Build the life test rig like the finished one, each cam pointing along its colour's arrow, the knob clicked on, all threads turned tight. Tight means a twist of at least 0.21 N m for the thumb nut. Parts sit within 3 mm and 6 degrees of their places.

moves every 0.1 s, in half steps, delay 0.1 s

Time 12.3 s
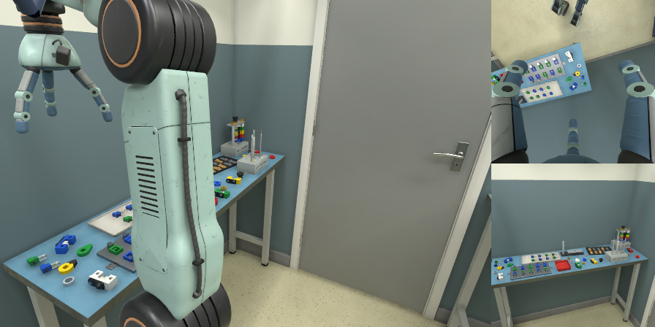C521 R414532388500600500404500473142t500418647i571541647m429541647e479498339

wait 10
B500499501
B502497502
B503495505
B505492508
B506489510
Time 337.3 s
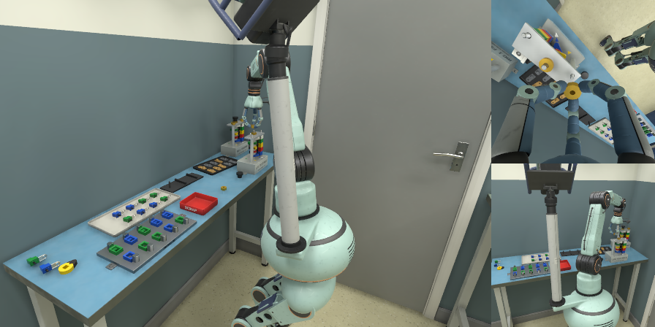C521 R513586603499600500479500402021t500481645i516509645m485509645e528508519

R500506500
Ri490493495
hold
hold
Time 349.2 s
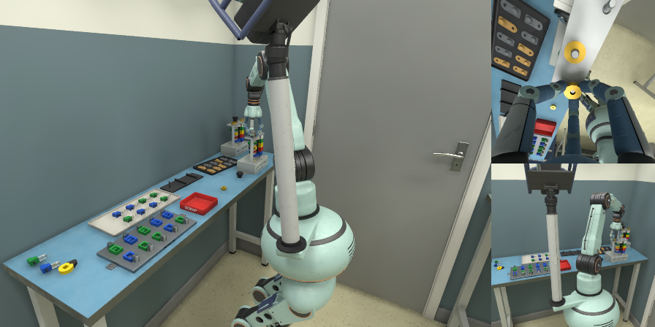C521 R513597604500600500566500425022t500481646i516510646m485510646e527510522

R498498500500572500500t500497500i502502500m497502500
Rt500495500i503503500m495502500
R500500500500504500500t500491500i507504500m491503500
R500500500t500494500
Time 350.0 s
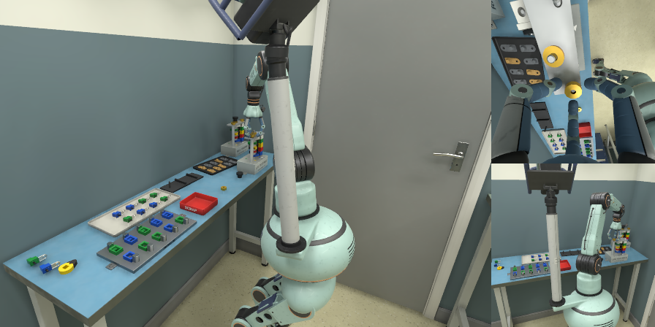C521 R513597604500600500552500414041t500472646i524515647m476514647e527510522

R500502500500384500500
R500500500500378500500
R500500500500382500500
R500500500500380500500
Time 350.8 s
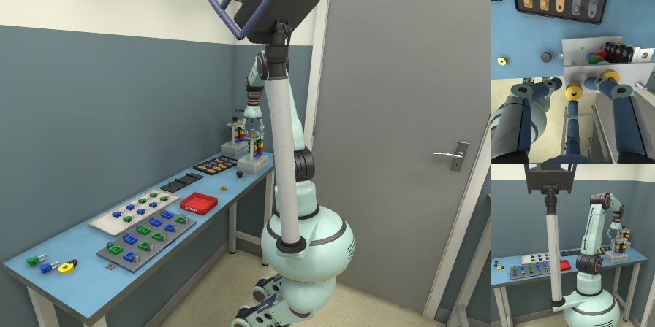C521 R513597604500600500574500568041t500472646i525514647m476514647e527510522

R500500500500380500500
R500500500500382500500
R500500500500380500500
R502500500500378498500t500504500i497498500m503498500
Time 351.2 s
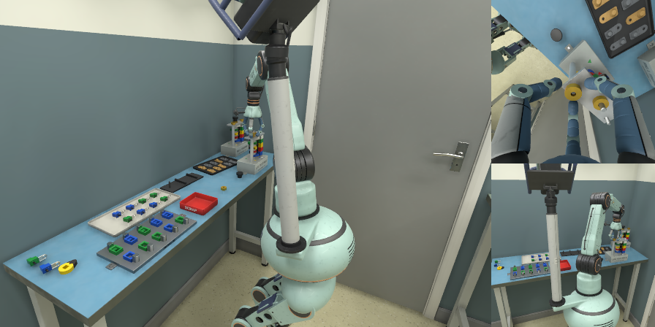C521 R513597604500600500493499600041t500472646i525514647m476514647e527510522

R500500500500380498500t500503499i495497498m505497498
R500500500498380500500t500503500i497498500m503498500
R500500500498380500500t500504499i495497498m505497498
R500500500500380500500t500499501i501501501m499500501
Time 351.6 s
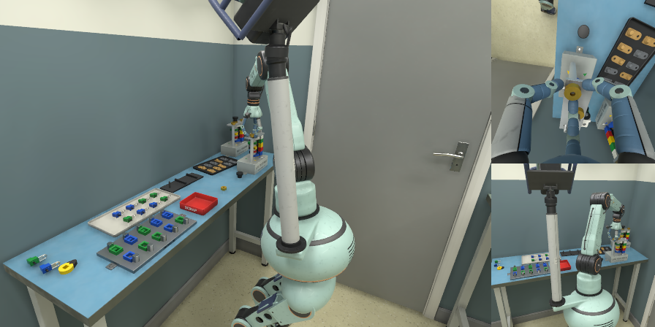C521 R513597604500600500418500557032t500476646i521512646m479512646e527510522

R500500500500382500500t500504499i495497498m506497498
R500500500500378500500t500499501i502501501m498501501
R500500500500380500500
R500500500500382500500t500503501i499499502m502499502
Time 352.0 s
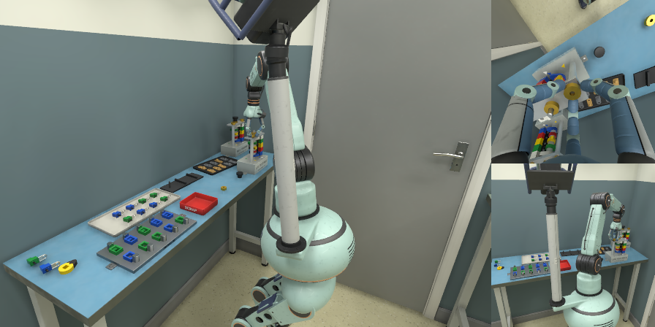C521 R513597604500600500404500473030t500476646i520512646m480512646e527510522

R500500500502380500500t500505500m503498501
R500500500502378500500i496498500
R500500500500378500500t500501500i495497500m505497500
R498500500500390498500t500504498i496498498m505497498
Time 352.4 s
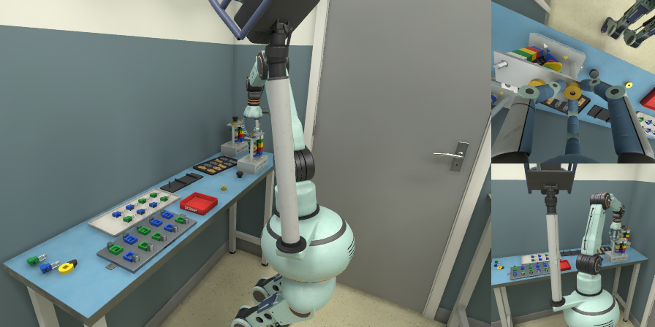C521 R513597604500600500462500408025t500479647i517510647m482510647e527510522

R500500500500432500500t500509496i491494495m512494494
R500500500500474500500t500513494i485490491m516492491
Rt500512495i487490492m513493492
R500498500500508500500t500509496i490492494m510495494
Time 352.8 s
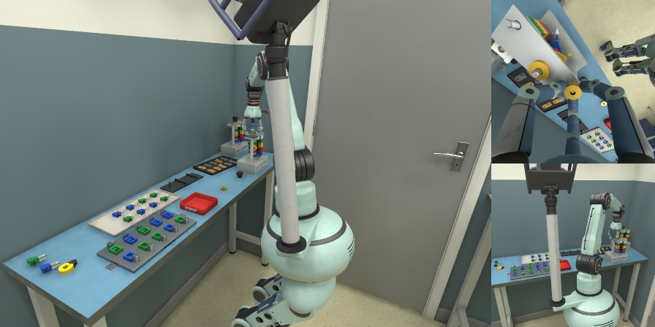C521 R513597604500600500492500400021t500481646i516511646m485509646e527510522

R500498500500550500500
R500498500500596500500m509494495
R500498500500616500500
R502498500500618500500t500510496i488492494m510492495
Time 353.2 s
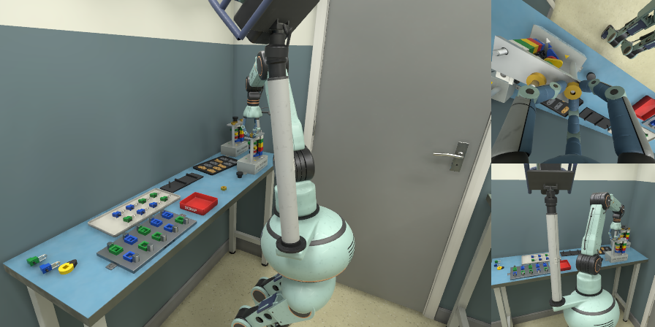C521 R513597604500600500439500421021t500480646i516510646m485509646e527510522

R502498498500620500500t500512495i487491493m512492493
R502498498500622500500t500513494i485490491m514491492
R500498498500620500500i486490492
R500498498500620500500
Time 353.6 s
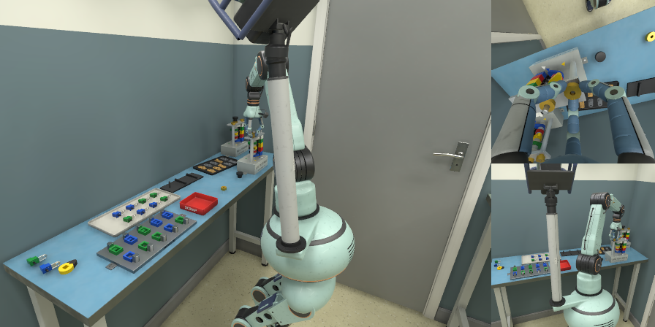C521 R513597604500600500400500498021t500481646i516510646m485509646e527510522

R500498498500622500500i487489492
R500498498500620500500
R500498496500622502500
R500498496500620502500
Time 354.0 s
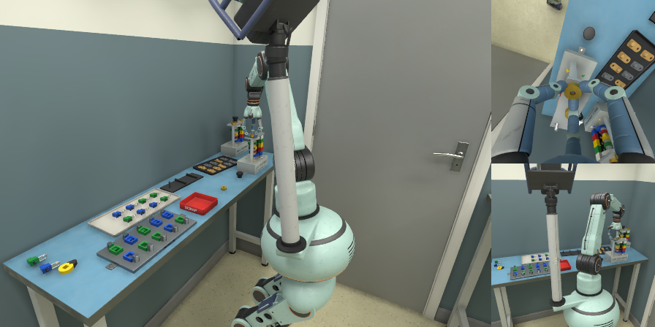C521 R513597604500600500436500577021t500481646i516510646m485510646e527510522

R500498496500620500500
R498498496500620500500
R498498496500620500500
R498498496500618502500
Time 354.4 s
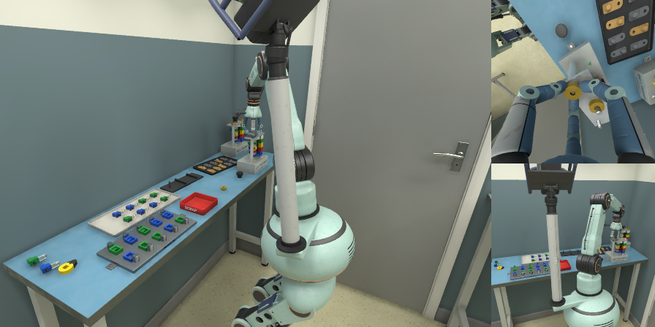C521 R513597604500600500519500598021t500481646i516510646m485510646e527510522

R498498498500622502500m514489492
R498498498500622500500
R496498498500620500500
R496498498500620500500
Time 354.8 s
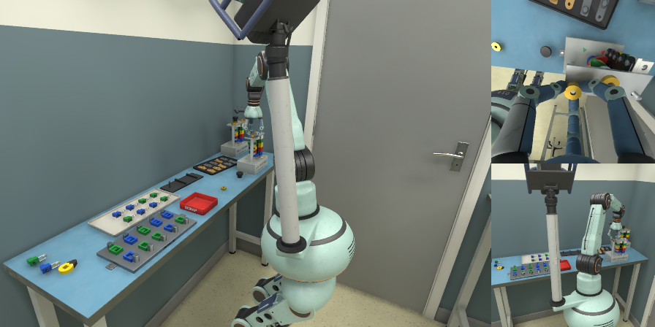C521 R513597604500600500589500545021t500481646i516510646m485510646e527510522

R496496498500618502500
R496498500500618500500
R498498500500620500500
R498496500502622500500t500509496i489491494m510491494
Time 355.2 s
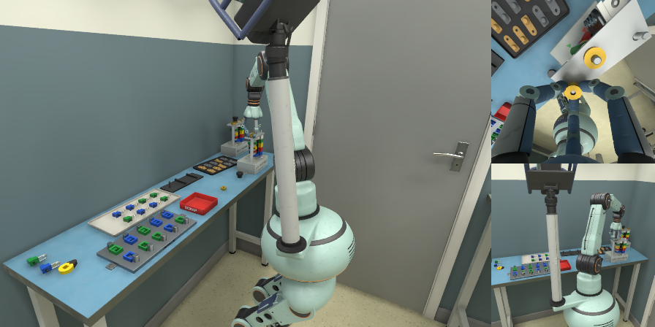C521 R513597604500600499592500460021t500481646i516510646m486510646e527510522

R498496500502620500500t500503499i496497498m503497498
R498498500500612500500t500499500i501501500m499501500
R498498502500570500500t500497500i502502500m497502500
R500498502500526500500t500495500i504503500m495502500
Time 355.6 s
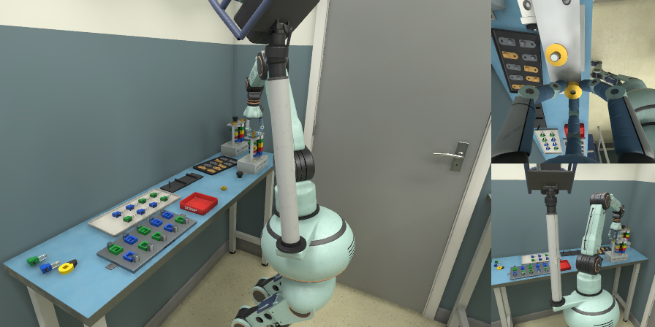C521 R513597604500600500541500409025t500479646i518511647m484512647e527510522

Rt500491500i507504500m490504500
Rt500494500m491503500
Ri504502500m494502500
R500500498500488500500m498500500
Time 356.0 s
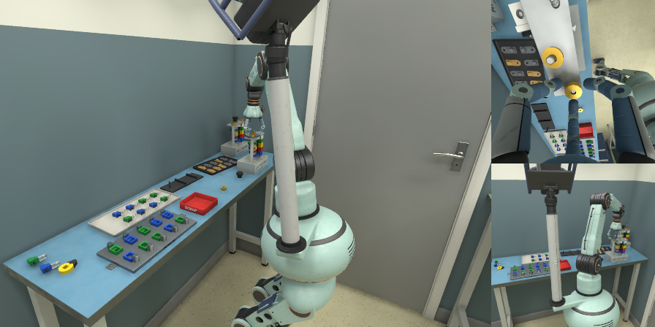C521 R513597604500600500538500408041t500472646i525514647m475514646e527510522

R500502498500444500500
R500502500500402500500
R500502500500386500500
R500502500500380500500
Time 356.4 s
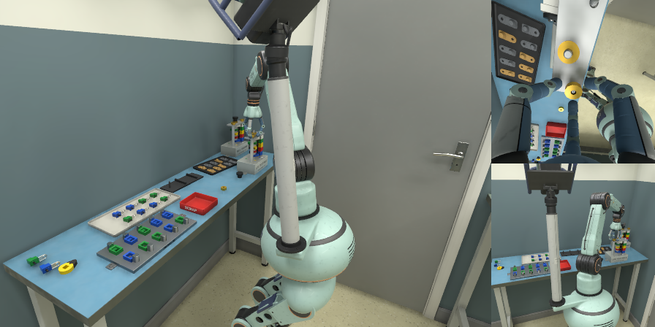C521 R513597604500600500584500445041t500472646i525514647m475514646e527510522

R500500500500380500500
R500500500500378500500
R500500500500380500500
R500500500500382500500
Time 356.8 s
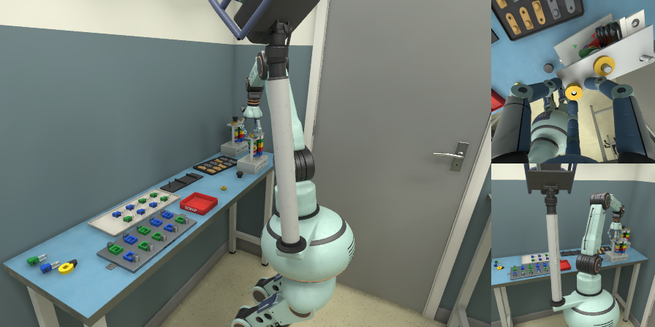C521 R513597604500600500595500532041t500472646i525514647m475514646e527510522

R500500500500382500500
R500500500500382500500
R500500500500382500500
R500500500500380498500
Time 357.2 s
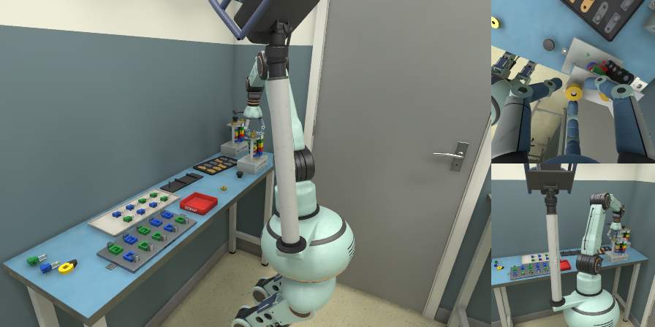C521 R513597604500600500536500593041t500472646i525514647m475514646e527510522

R500500500500378498500
R500500500500378500500t500501500i499499500m501500500
R500500500500380500500t500504499i495497498m505497498
R500500500500380500500t500503500i497498500m503498500
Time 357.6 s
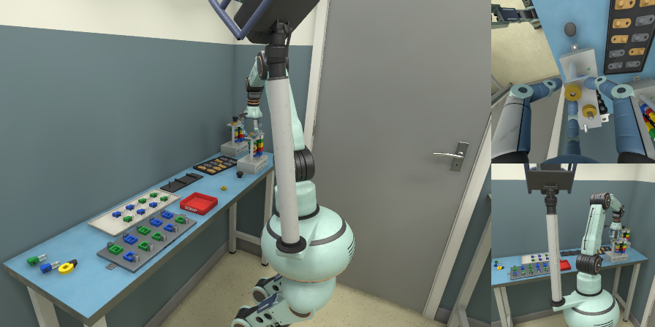C521 R513597604500600500450499586039t500473646i524514646m476514646e527510522

R500500500500378500500t500504499i494497498m506497498
R500500500500382498500t500499501i501501501m499501501
R500500500500380498500t500504499i495497498m505497498
R500500500500382500500t500499501i501501501m499501501
